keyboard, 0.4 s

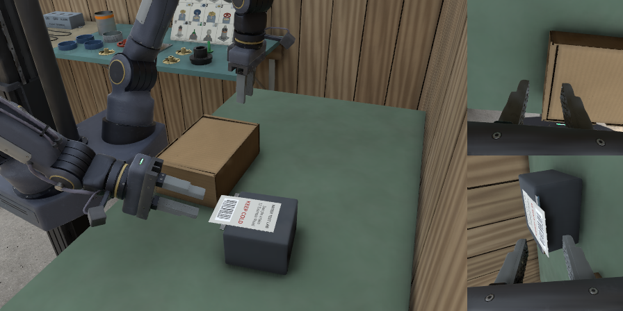R -89 436 530, 94 34 -9, -33 94 9, 40. L 11 368 848, -10 99 5, -42 0 -91, 36. Base. Camera 525, -2 54 84, 100 4 0

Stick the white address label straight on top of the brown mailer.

R> d14 s1
